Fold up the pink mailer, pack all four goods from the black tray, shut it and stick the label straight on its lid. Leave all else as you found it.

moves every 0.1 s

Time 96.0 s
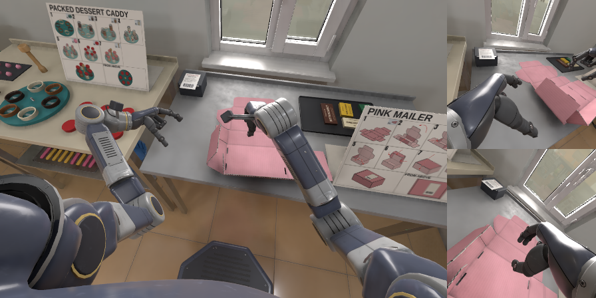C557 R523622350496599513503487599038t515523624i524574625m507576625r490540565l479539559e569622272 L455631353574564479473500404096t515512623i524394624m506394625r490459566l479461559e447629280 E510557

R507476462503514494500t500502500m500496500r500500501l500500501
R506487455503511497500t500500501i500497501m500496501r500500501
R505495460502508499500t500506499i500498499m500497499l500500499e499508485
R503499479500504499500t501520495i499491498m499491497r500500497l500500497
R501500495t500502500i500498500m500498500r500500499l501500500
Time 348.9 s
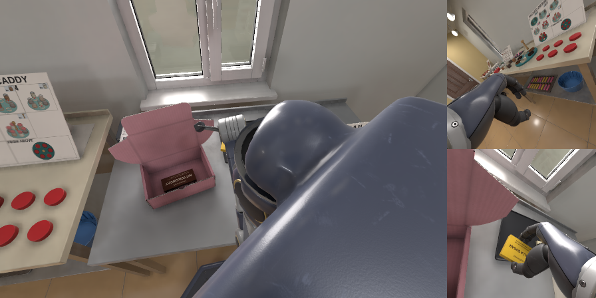C553 R507642361500600500515500599047t515516624i523577625m506578625r490543556l478541551e521635275 L384623199469593521576537447032t515477624i524430625m507430625r490460567l479461560e469635195 E444552

R485499480500482500500
R484499481500482500500
R479499480500484500500
R472499480500487500500
R464499481500490501500
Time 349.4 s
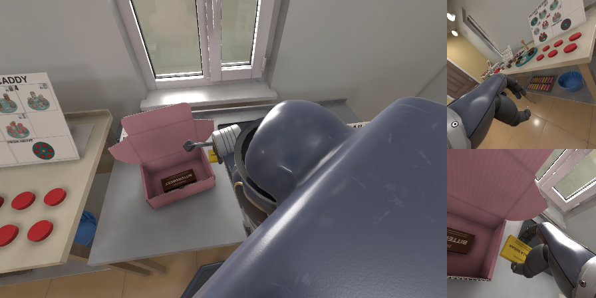C553 R494641351501600500485500599047t515516624i523577625m506578625r490543556l478541551e528634268 L384623199469593521576537447032t515477624i524430625m507430625r490460567l479461560e469635195 E444552

R459499482499492501500
R456499482499492500500
R455500483500492500500
R455500483500493501500
R455499482500493500500
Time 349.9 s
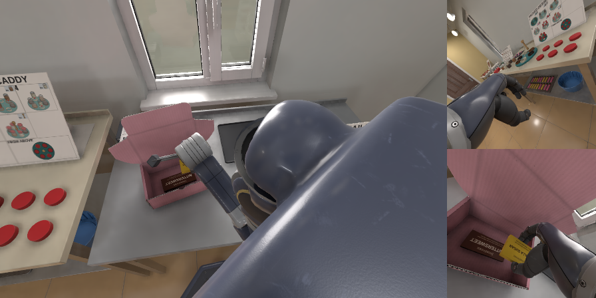C553 R469641341500600500470500595047t515516624i523577625m506578625r490543556l478541551e527635274 L384623199469593521576537447032t515477624i524430625m507430625r490460567l479461560e469635195 E444552

R455499482500492500500
R455501484500493501500
R456508490500495501500
R460512495
R476508498500499501500
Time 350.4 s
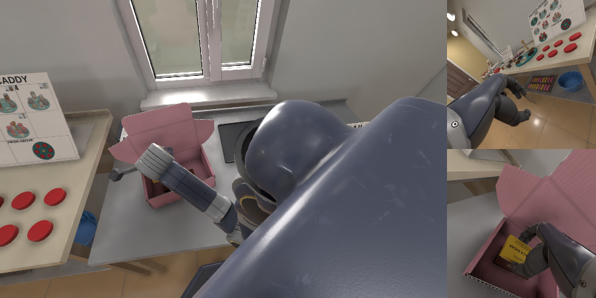C553 R446645335500600500461500592047t515516624i523577625m506578625r490543556l478541551e517636283 L384623199469593521576537447032t515477624i524430625m507430625r490460567l479461560e470635195 E444552

R493502499
hold
hold
hold
hold
R501500501
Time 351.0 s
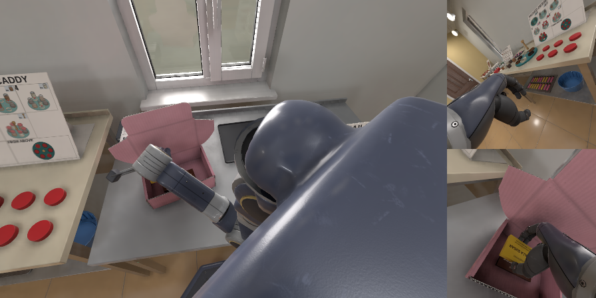C553 R445645335500600500461500592047t515516624i523577625m506578625r490543556l478541551e516635283 L384623199469593521576537447032t515477624i524430625m507430625r490460567l479461560e470635195 E444552

R502500501
hold
hold
hold
R501512499t500521496
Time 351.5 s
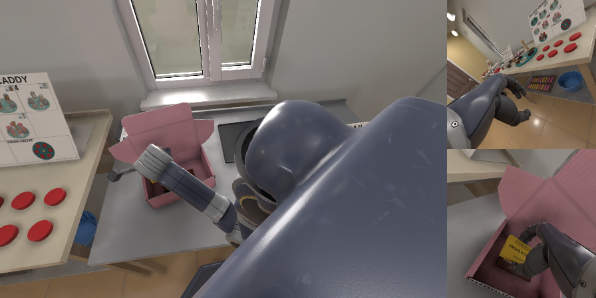C553 R445646335499600500461499592047t515516624i523577625m506578625r490543556l478541551e517635283 L384623199469593521576537447032t515477624i524430625m507430625r490460567l479461560e470635195 E444552

R501525498
R502529497500499500500
R502527498
R501521499500500500500
R501513499
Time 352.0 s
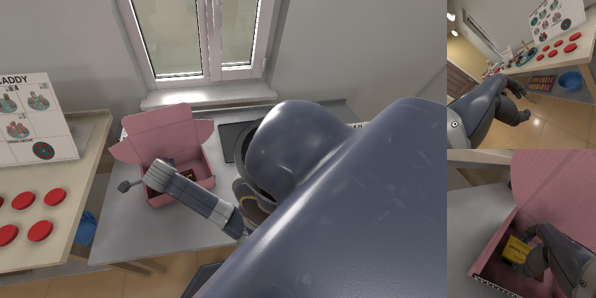C553 R445660334500600500460500592047t514516624i523577625m506578625r490543556l478541551e523636279 L384623199469593521576537447032t515477624i524430625m507430625r490460567l479461560e470635195 E444552

R501510499
R501509500t502516498i500492499m500492498
R501505500t501505500i500497500m500497500
Rt500499500i500501500m500501500
Rt500498500i500502500m500502500
Rt500497500i500503500m500503500
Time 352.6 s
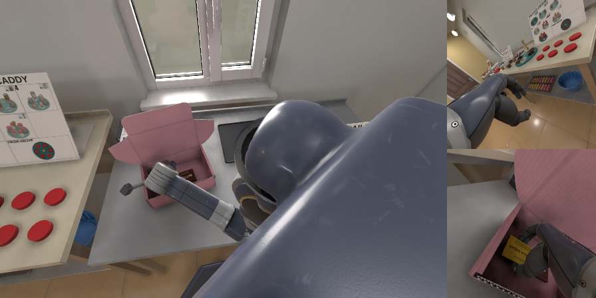C553 R446663334500600500460500592051t514513624i524579625m507580625r490543556l478541551e525635278 L384623199469593521576537447032t515477624i524430625m507430625r490460567l479461560e470635195 E444552

Rt500496500i500504500m500504500
Rt500495500i500505500m500505500r500498504l500500503
Rt501497500r500499504l500499503
Rr500498507l501498506
hold
